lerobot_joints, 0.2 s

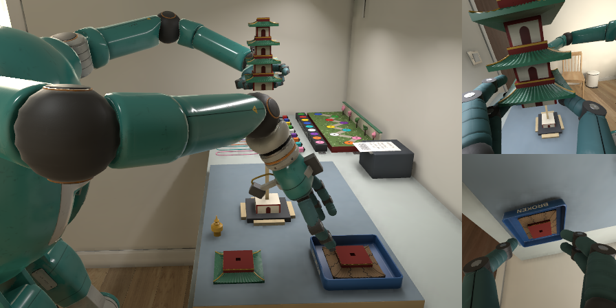R joints 91 65 -77 99 62 -64 -16, 626 -222 106, 52 0 -86, 17 98 10, 69, tips 0 -43 146, 12 42 146, -12 43 147. L joints 105 72 -104 82 26 65 143, 548 125 293, -1 -100 -3, -98 1 -21, 56, tips 0 29 145, 12 -58 147, -12 -29 148. Torso joints 446. Base. Camera 459 -795 464, 1 93 -36, 100 -2 -3
{"right_j1.pos": 91.4, "right_j2.pos": 64.8, "right_j3.pos": -76.6, "right_j4.pos": 98.8, "right_j5.pos": 62.0, "right_j6.pos": -63.8, "right_j7.pos": -15.7, "right_grip.pos": 54, "right_thumb_x.pos": 0.0, "right_thumb_y.pos": -43.3, "right_thumb_z.pos": 145.9, "right_index_x.pos": 11.5, "right_index_y.pos": 41.9, "right_index_z.pos": 146.4, "right_middle_x.pos": -11.5, "right_middle_y.pos": 42.8, "right_middle_z.pos": 146.6, "left_j1.pos": 105.1, "left_j2.pos": 72.0, "left_j3.pos": -104.3, "left_j4.pos": 81.5, "left_j5.pos": 25.8, "left_j6.pos": 65.3, "left_j7.pos": 142.9, "left_grip.pos": 44, "left_thumb_x.pos": 0.0, "left_thumb_y.pos": 29.5, "left_thumb_z.pos": 145.5, "left_index_x.pos": 11.5, "left_index_y.pos": -57.9, "left_index_z.pos": 147.0, "left_middle_x.pos": -11.5, "left_middle_y.pos": -28.8, "left_middle_z.pos": 147.9, "t1.pos": 446.0, "forward.pos": 0.0, "left.pos": 0.0, "turn_left.pos": 0.0}

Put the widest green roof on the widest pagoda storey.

{"right_j1.pos": 89.4, "right_j2.pos": 70.0, "right_j3.pos": -75.7, "right_j4.pos": 112.0, "right_j5.pos": 59.0, "right_j6.pos": -67.0, "right_j7.pos": -7.9, "right_grip.pos": 55, "right_thumb_x.pos": 0.0, "right_thumb_y.pos": -43.6, "right_thumb_z.pos": 146.0, "right_index_x.pos": 11.5, "right_index_y.pos": 42.1, "right_index_z.pos": 146.4, "right_middle_x.pos": -11.5, "right_middle_y.pos": 42.4, "right_middle_z.pos": 146.6, "left_j1.pos": 105.1, "left_j2.pos": 72.0, "left_j3.pos": -104.3, "left_j4.pos": 81.6, "left_j5.pos": 25.8, "left_j6.pos": 65.2, "left_j7.pos": 142.9, "left_grip.pos": 32, "left_thumb_x.pos": 0.0, "left_thumb_y.pos": 15.7, "left_thumb_z.pos": 142.2, "left_index_x.pos": 11.5, "left_index_y.pos": -58.6, "left_index_z.pos": 146.7, "left_middle_x.pos": -11.5, "left_middle_y.pos": -7.0, "left_middle_z.pos": 141.9, "t1.pos": 446.0, "forward.pos": -0.1, "left.pos": -0.2, "turn_left.pos": 0.0}
